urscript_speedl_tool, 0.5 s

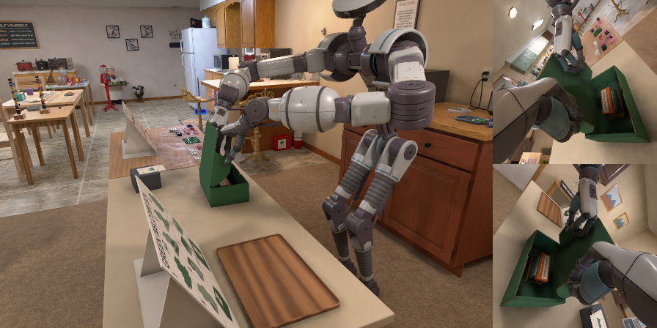R -152 405 1340, -33 94 -9, -10 -14 -99, 0, tips 21 46 152, 32 61 152, 5 70 155. L -89 401 1144, -33 94 -13, 67 13 -73, 0, tips 19 -44 152, 34 -57 151, 6 -69 154. Base. Camera 586, -1 35 94, 100 2 0

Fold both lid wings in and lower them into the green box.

speedl(in_tool([0.061, -0.030, 0.025, -0.24, -0.55, -0.11]), a=5) # right
rq_move(255) # right
set_thumb([0.002, -0.001, 0.000]) # right
set_index([0.000, -0.002, 0.000]) # right
set_middle([0.000, -0.001, -0.002]) # right
speedl(in_tool([0.062, 0.029, 0.027, 0.24, -0.54, 0.11]), a=5) # left
rq_move(255) # left
set_thumb([0.003, 0.001, -0.002]) # left
set_index([0.000, -0.001, 0.001]) # left
set_middle([0.000, 0.000, 0.000]) # left
set_base([0.000, 0.000, 0.000])
